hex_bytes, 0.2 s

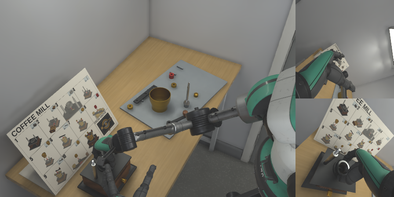R -155 987 710, 0 100 0, -77 -1 64, 47, tips 15 13 125, 23 76 126, 7 76 125, -10 43 56, -22 42 51. L -44 700 479, 6 -17 98, 99 -12 -8, 96, tips 15 12 123, 21 -106 124, 4 -106 125, -13 -107 122, -28 -104 102. Base. Camera 1096, 0 69 73, 100 0 0

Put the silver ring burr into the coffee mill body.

8058038188027507FFA9E800800800800800800800800800800800800800800800800800800800800800000800800800800800800800800800800800800800800800800800800
